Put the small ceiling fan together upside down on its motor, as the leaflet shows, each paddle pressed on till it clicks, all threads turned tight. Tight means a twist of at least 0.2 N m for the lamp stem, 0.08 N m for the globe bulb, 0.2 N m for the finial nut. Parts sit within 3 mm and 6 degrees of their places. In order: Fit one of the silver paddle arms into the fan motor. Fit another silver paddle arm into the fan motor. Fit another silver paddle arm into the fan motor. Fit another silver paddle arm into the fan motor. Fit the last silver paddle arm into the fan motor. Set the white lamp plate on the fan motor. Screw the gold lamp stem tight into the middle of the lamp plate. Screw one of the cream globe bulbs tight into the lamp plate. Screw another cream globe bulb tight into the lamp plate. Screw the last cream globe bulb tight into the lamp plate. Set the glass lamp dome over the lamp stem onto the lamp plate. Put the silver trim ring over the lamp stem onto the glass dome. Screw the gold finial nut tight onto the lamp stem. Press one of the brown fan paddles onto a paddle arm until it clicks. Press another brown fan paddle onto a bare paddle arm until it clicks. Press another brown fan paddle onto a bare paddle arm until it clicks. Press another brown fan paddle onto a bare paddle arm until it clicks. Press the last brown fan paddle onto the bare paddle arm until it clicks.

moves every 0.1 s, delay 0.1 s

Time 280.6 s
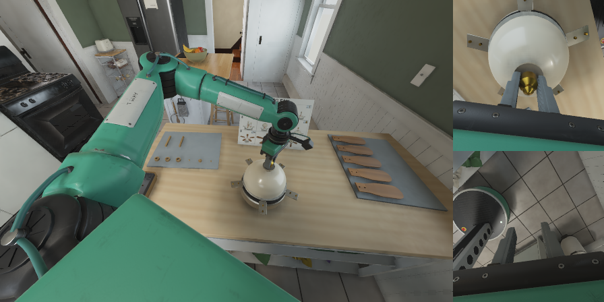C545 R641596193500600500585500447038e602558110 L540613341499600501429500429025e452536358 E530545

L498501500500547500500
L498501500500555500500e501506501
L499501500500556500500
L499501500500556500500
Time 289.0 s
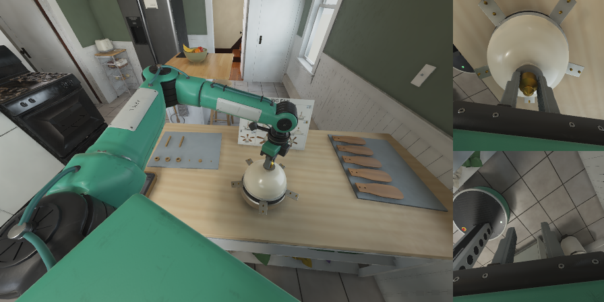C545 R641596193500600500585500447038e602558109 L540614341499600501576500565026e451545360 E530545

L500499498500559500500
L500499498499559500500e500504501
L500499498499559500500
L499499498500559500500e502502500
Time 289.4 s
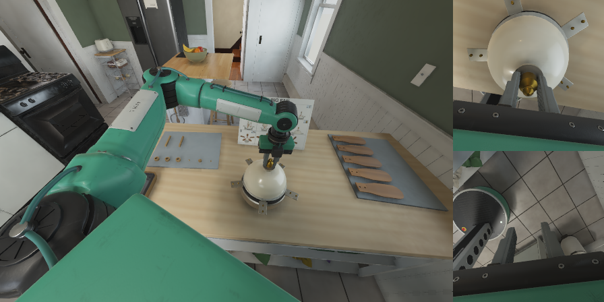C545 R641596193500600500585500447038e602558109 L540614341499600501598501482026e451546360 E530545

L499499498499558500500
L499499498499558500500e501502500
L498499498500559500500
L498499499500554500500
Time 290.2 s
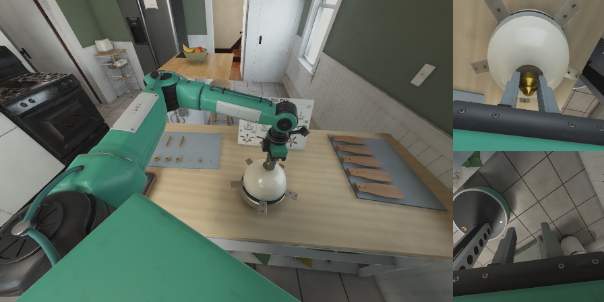C545 R641596193500600500585500447038e602558109 L541614341499600501498501400026e450548360 E530545

L498499499500500500510
L498499499500500500508
hold
hold
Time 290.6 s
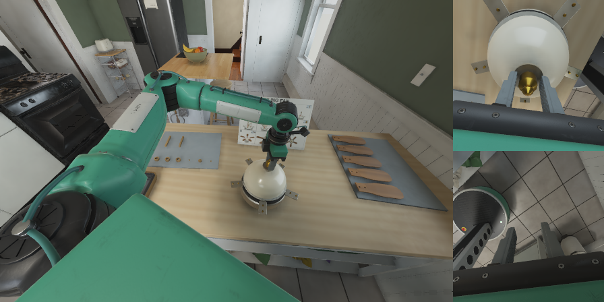C545 R641596193500600500585500447038e602558110 L541614341499600501497501400034e450548360 E530545

L499500500500487500500e501497500
L499500500500463500500
L499499500500447500500e500497500
L498499500500442500500
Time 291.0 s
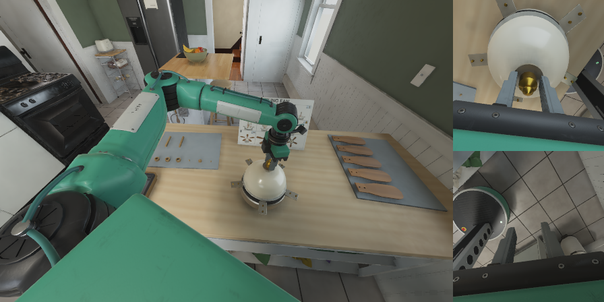C545 R641596193500600500585500447038e602558109 L541615341499600501523501403034e451548360 E530545

L498499499500442500500e499497500
L498499499500441500500
L499499500500441500500e500496500
L499499500500441500500
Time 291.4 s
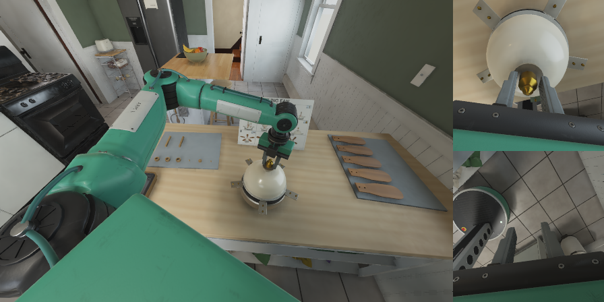C545 R641596193500600500585500447038e602558109 L541614341499600501590501456034e451547360 E530545

L499499500501442500500e503494499
L498500499500441500500
L498499499500441500500
L498499500500441500500e503495499
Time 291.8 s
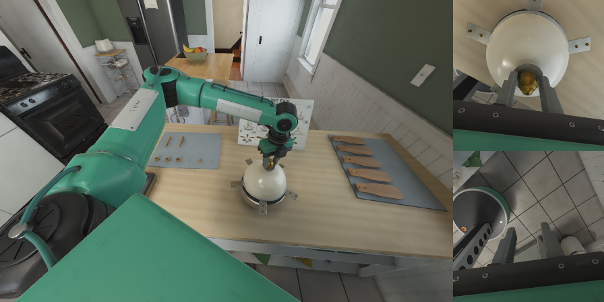C545 R641596193500600500585500447038e602558109 L541614341499600501590500543034e451545360 E530545

L499499500500442500500
L499499499500442500500
L499499499500442500500e503496499
L498499500500442500500
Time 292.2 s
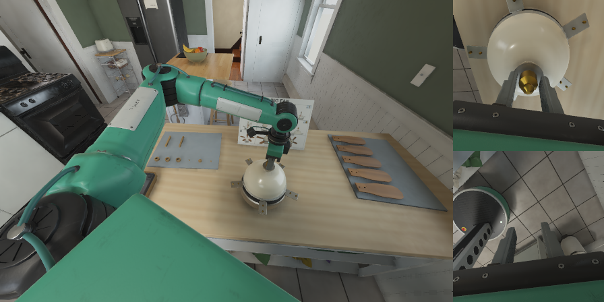C545 R641596193500600500585500447038e602558109 L541614341500600501523499597034e451543360 E530545

L498499500500442500500
L498499499500441500500e503494499
L499499499500442500500
L499499499500442500500
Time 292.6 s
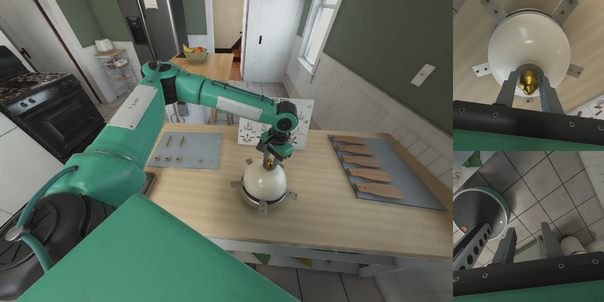C545 R641596193500600500585500447038e602557109 L541614341499600501430499572034e452540359 E530545

L499500499500442500500e502495499
L498500500500441500500
L498499500500441500500e501494499
L498499500500442500500
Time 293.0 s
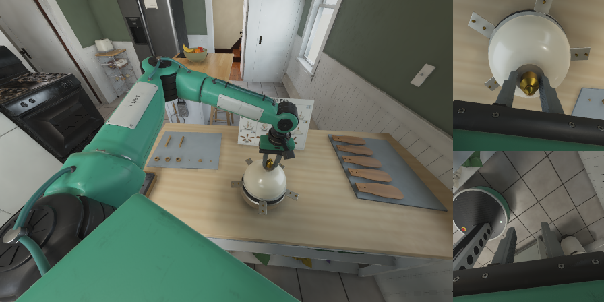C545 R641596193500600500585500447038e602558109 L541614341499600501400499503034e452539359 E530545

L499499499501442500500e501493499
L499500499501442500500
L499499499500455499500
L498499500500478499500
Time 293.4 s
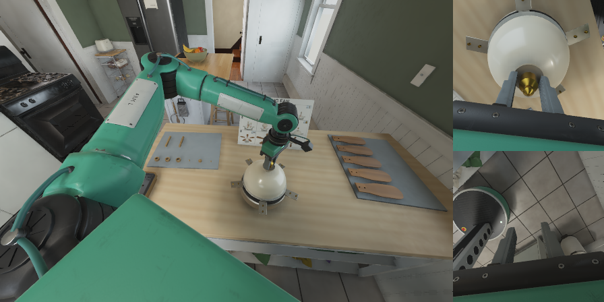C545 R641596193500600500585500447038e602558109 L541615341499600501435500424034e453536358 E530545

L498499500500494500466e501496499
hold
hold
hold
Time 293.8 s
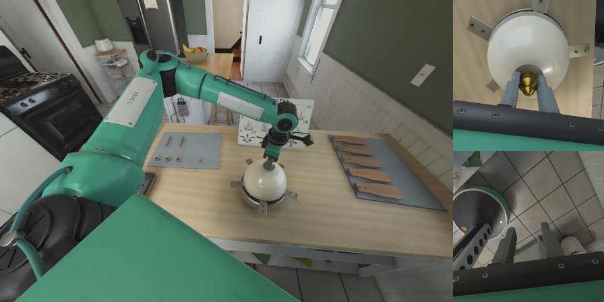C545 R641596193500600500585500447038e602558109 L541614341499600501451500413025e453535358 E530545

L499499499500514500500
L499499500500537500500
L499499500500553499500e500506501
L499499500500558499500
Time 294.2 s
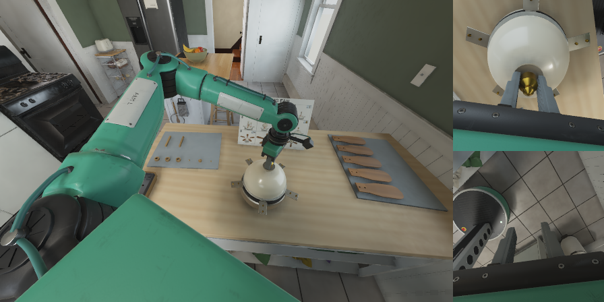C545 R641596193500600500585500447038e602558109 L541614341499600501430500429025e452536358 E530545

L499499500500559500500
L499499500500559500500e501505501
L499499500500559499500
L500499500500558499500
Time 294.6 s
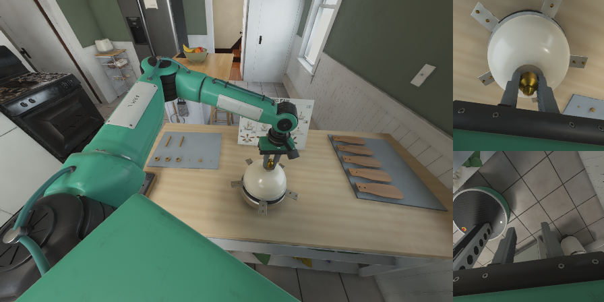C545 R641596193500600500585500447038e602558110 L540615341499600501402499521025e452540359 E530545

L500499500500558500500e500505501
L500499500500559500500
L500499500500558499500e499506501
L500499500499558499500
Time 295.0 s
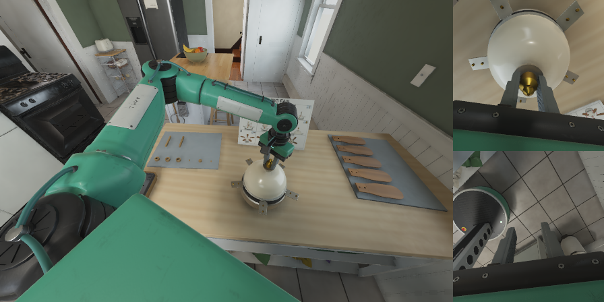C545 R641596193500600500585500447038e602558110 L540615341499600501445498583025e452542359 E530545

L500499500500559500500e502502500
L500499499500559500500
L500499499499559500500
L500499499499559500500e499505501
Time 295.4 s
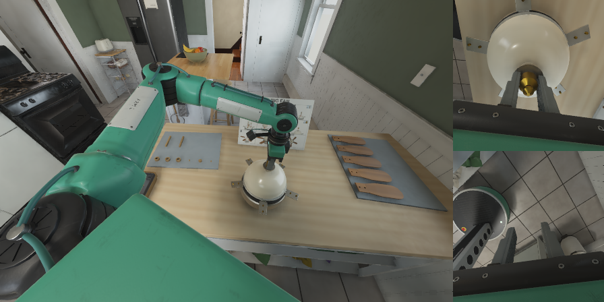C545 R641596193500600500585500447038e602558110 L540615341499600501530499595025e451543359 E530545

L500499499499558499500
L500499499499559500500e501502500
L500499499500559500500
L500499499500558500500
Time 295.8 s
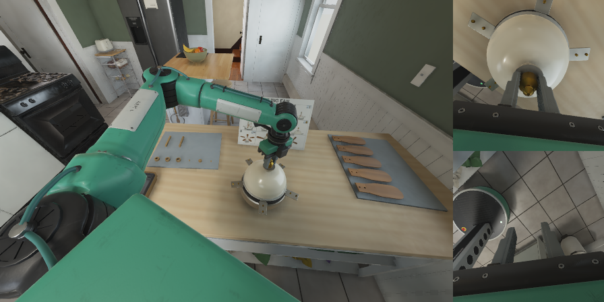C545 R641596193500600500585500447038e602558109 L541614341499600501593500537025e451545360 E530545

L500499499500559500500e500504501
L499499499500559500500
L499499499500558500500e502502500
L499499499500559500500
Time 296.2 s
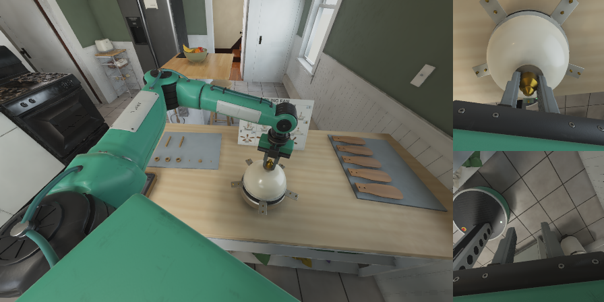C545 R641596193500600500585500447038e602558109 L541615341499600501587501451025e451547360 E530545

L499499499500559500500e501502500
L499499499500558500500
L499499499500545500500
L499499499500522500500
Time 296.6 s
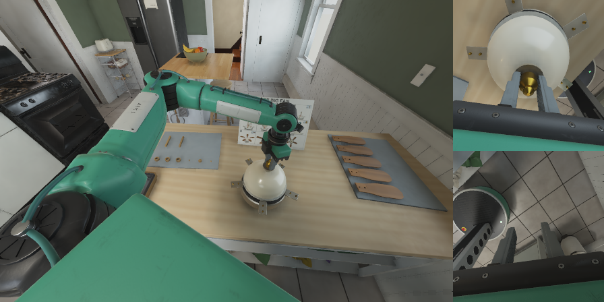C545 R641596193500600500585500447038e602558109 L541615341499600501516501401025e450548360 E530545

hold
hold
L499499500500499500510
L499499500500499500509
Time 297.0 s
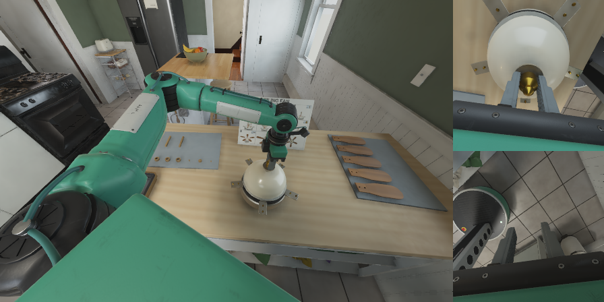C545 R641596193500600500585500447038e602558109 L541615341499600501497501400025e450549360 E530545

L499499499500500500500
L498499499
L498499500500496500500
L498499500500475500500e500497500
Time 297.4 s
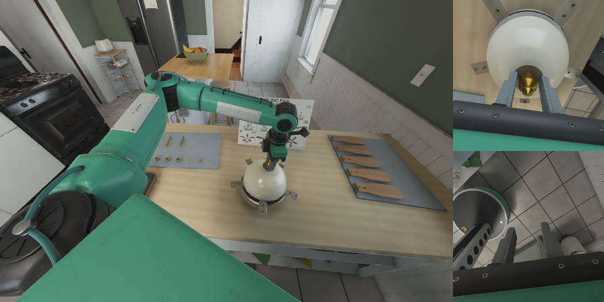C545 R641596193500600500585500447038e602558109 L541615341499600501497501400034e450549360 E530545

L498499500500453500500
L498499499500443500500e500497500
L499500499500442500500
L499499500500442500500e503495499
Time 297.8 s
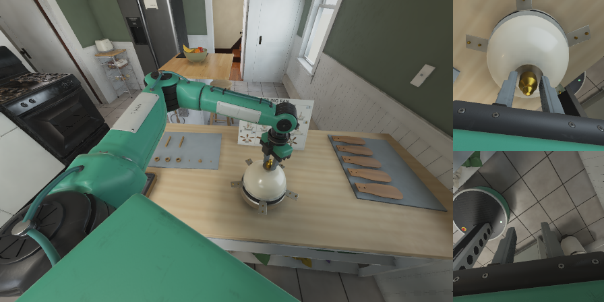C545 R641597193500600500585500447038e602557109 L541615341499600501562501422034e450548360 E530545

L498499500500441500500
L498499500500441500500
L498499499500441500500e501498500
L499499499500441500500
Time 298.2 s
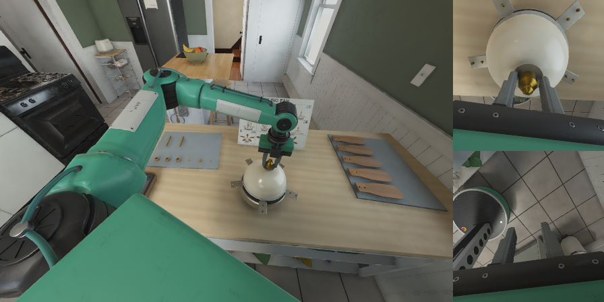C545 R641596193500600500585500447038e602558110 L541614341500600501599501488034e450546360 E530545

L499499499500442500500e503494499
L499500500500441500500
L499499500500441500500
L498499500500441500500e503495499
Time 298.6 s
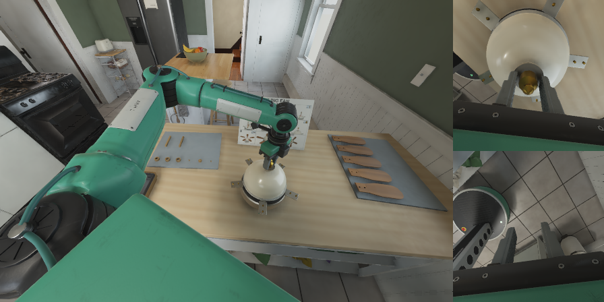C545 R641596193500600500585500447038e602558109 L541615341500600501572500570034e451544360 E530545

L498499500500442500500
L498499499500441500500
L498500499500441500500e503495499
L499499500500442500500
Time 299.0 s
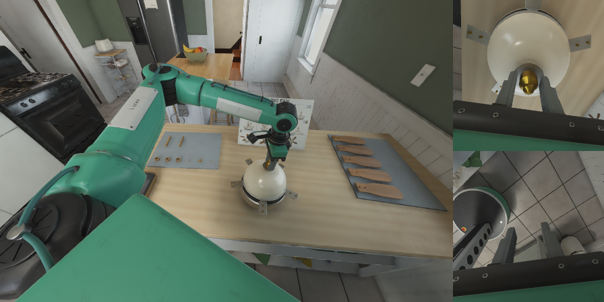C545 R641596193500600500585500447038e602558110 L541615341500600501479499598034e451542359 E530545

L499499500500442500500
L498499499500441500500e503496499
L498499499500441500500
L499499499500441499500e502494499
